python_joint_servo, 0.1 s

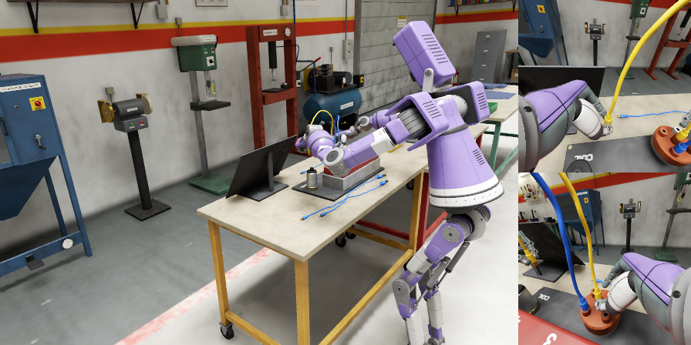R joints 88 34 -83 59 118 -30 0, 656 -95 147, -5 64 -77, 98 18 9, 15, tips 15 26 124, 15 68 126, 7 43 74, -10 40 65. L joints 67 33 -42 85 44 -57 62, 650 124 192, 17 -57 -80, -96 -28 0, 4, tips 14 -31 124, 16 -55 125, 7 -45 62, -10 -38 58. Torso joints 490. Base. Camera -664 1452 791, 75 -56 -35, -62 -78 -7
right.servo_j([1.527, 0.589, -1.447, 1.024, 2.059, -0.524, 0.006])
right.gripper.move(0.015)
right.move_thumb(0.015, 0.026, 0.124)
right.move_index(0.015, 0.068, 0.126)
right.move_middle(0.007, 0.043, 0.074)
right.move_ring(-0.010, 0.040, 0.065)
left.servo_j([1.167, 0.571, -0.725, 1.478, 0.763, -0.988, 1.087])
left.gripper.move(0.004)
left.move_thumb(0.014, -0.031, 0.124)
left.move_index(0.016, -0.055, 0.125)
left.move_middle(0.007, -0.045, 0.062)
left.move_ring(-0.010, -0.038, 0.058)
torso.move(0.490)
base.move(0.000, 0.000, 0.000)

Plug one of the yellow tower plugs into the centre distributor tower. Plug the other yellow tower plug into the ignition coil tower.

right.servo_j([1.554, 0.625, -1.434, 1.038, 2.061, -0.570, 0.014])
right.move_ring(-0.010, 0.040, 0.066)
left.servo_j([1.152, 0.591, -0.717, 1.510, 0.766, -0.994, 1.094])
left.gripper.move(0.000)
left.move_thumb(0.018, -0.052, 0.116)
left.move_index(0.020, -0.035, 0.116)
